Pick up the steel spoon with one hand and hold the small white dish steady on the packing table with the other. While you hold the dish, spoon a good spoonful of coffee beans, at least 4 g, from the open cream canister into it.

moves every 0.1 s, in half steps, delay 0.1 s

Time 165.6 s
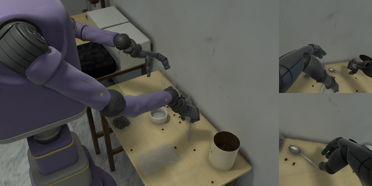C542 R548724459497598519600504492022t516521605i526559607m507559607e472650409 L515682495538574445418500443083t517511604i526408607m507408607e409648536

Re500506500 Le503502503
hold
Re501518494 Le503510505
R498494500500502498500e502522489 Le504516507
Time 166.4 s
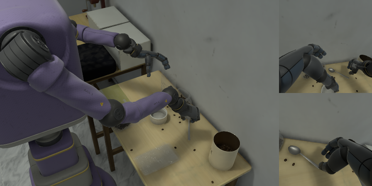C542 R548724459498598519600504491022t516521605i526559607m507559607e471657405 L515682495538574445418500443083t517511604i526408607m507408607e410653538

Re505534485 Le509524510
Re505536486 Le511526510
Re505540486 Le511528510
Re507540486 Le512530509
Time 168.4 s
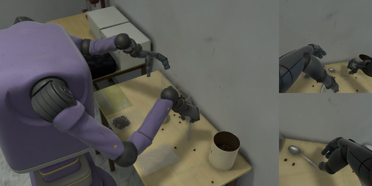C542 R548724459498598519600504491022t516521605i526559607m507559607e481699394 L515682495538575445418500443083t517511604i526408607m507408607e425684548

Re509516504 Le511512504
L498500500
R498498500e507510503 Le506508501
Re505508503
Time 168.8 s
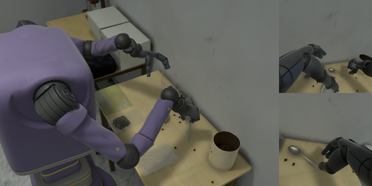C542 R548723459498598519600504492022t516521605i526559607m507559607e483702394 L515682495538575445418500443083t517511604i526408607m507408607e427687548

hold
hold
hold
hold
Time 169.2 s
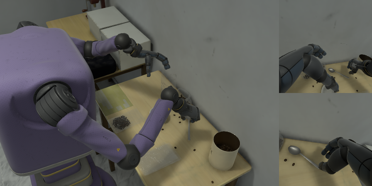C542 R548724459498598519600504491022t516521605i526559607m507559607e483703394 L515682495538575445418500443083t517511604i526408607m507408607e428688548

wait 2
Lt500502499i500498499m500498499
Lt500508497i500492496m500492496
Lt499513492i500485491m500485491
Lt499516489i500486490m500485489
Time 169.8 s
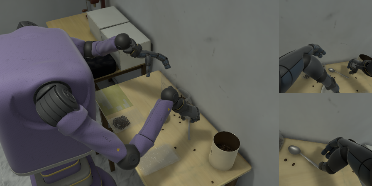C542 R548724459498598519600504491022t516521605i526559607m507559607e483703394 L515682495538575445418500443083t517515602i526403604m507403604e428688548

Lt499512490i500487490
Lt499507493m500492493
hold
Lt501502498i500498498
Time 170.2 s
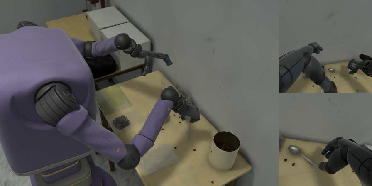C542 R548724459498598519600504491022t516521605i526559607m507559607e483703394 L515682495538575445418500443083t515530592i526388593m507388593e428688548

Lt502501500i500501501m500501501
R500498502 L496500501t501498502i500501500m500501500
R504500507 L496506501t501494504i500506503m500503502
R512504518 L498520500498504499500t500498502i500504503m500504503
R521512526 L499536502498506499500t500496502i500504502m500502501
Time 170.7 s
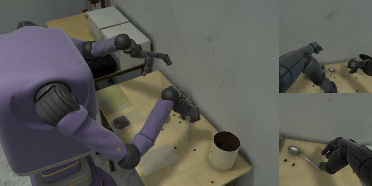C542 R549724460498598519600504491022t516521605i526559607m507559607e483703395 L515683495538575445418500443083t517529592i526389593m507389593e428688548

R526522531 L497554503498508499500t500487508i500512505m500505503
R526534533 L497568503496512499500t500499500i500502501m500500501
R522540526 L499580502495514497500t500493504i500508504m500503502
R514542517 L499590504495516497500t500506496i500497499m500496499e467528510
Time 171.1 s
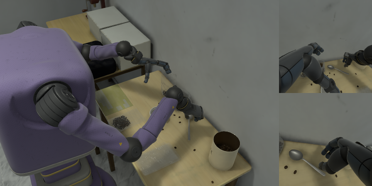C542 R555730466497598518600504491022t516521605i526559607m507559607e485702402 L515694495534573441414499449083t517521598i526396597m507396597e422694549

R506532509 L499594504495514497500t500499501i500503502m500500501e471522509
R501520504 L499592504495514497500t500506497i500496499m500496499
R498510500 L499588502498512499500
L499580502498508499500
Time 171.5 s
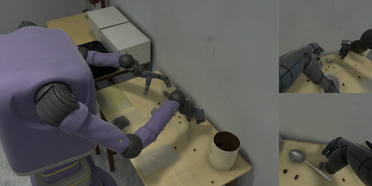C542 R557737469498598518600504491022t516521605i526559607m507559607e485702405 L515715495528570435408500460083t517523597i526395598m507395598e415700550

L498568500i500499499m500499499
R498496499 L498554500500502498500t500501499
L498534500
L498518500
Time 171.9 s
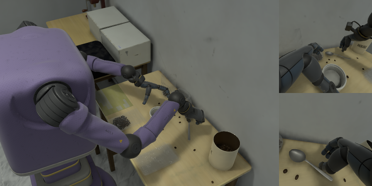C542 R557738469498598519600504491022t516521605i526559607m507559607e484703405 L515731496526569433407500464083t517527595i526392596m507392596e413703548

L498508499
hold
hold
hold
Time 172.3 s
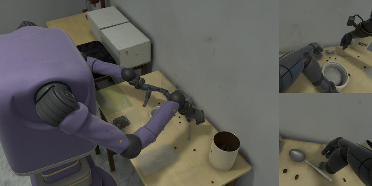C542 R557738469498598519600504491022t516521605i526559607m507559607e484703405 L515734496526569433407500464083t517527594i526392596m507392596e412704547

R496500501
R492506502
R488514501
R484520502
R482526502
